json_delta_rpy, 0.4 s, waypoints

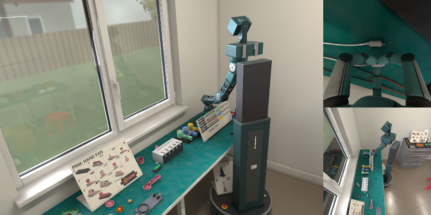R 543 33 786, 0 0 -100, -58 81 0, 7, tips 0 -9 133, 8 5 133, -14 8 136. Base. Camera -1454 923 1803, 91 -19 -37, -24 -97 -10

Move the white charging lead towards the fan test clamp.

{"arm": {"position": {"x": 0.4, "y": 0.0, "z": 11.6}, "rotation": {"roll": 0.0, "pitch": 0.1, "yaw": 0.0}, "grip": 0.00, "thumb": {"thumb_x": 0.0, "thumb_y": 3.9, "thumb_z": -3.3}, "index": {"index_x": -7.4, "index_y": -3.9, "index_z": -6.3}, "middle": {"middle_x": 13.8, "middle_y": -7.5, "middle_z": -9.6}}}
